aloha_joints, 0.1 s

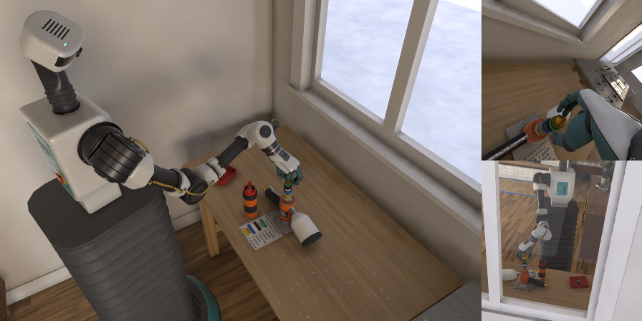R joints 31 -5 72 -39 -91 69, 552 -285 238, 0 1 -100, 32 -95 -1, 36, tips 15 21 124, 24 73 125, 6 72 125, -10 40 62, -21 39 57. Torso joints 454. Base. Camera -222 -911 1213, 49 56 -66, 72 -69 -5
[0.549, -0.091, 1.251, -0.688, -1.581, 1.196, 0.38, 0.015, 0.021, 0.124, 0.024, 0.073, 0.125, 0.006, 0.072, 0.125, -0.010, 0.040, 0.062, -0.021, 0.039, 0.057, 0.454, 0.000, 0.000, 0.000]

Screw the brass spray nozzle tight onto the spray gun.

[0.429, -0.031, 1.482, -0.449, -1.411, 0.691, 0.39, 0.015, 0.020, 0.124, 0.024, 0.073, 0.125, 0.007, 0.072, 0.125, -0.010, 0.040, 0.063, -0.021, 0.039, 0.059, 0.454, 0.000, 0.000, 0.000]
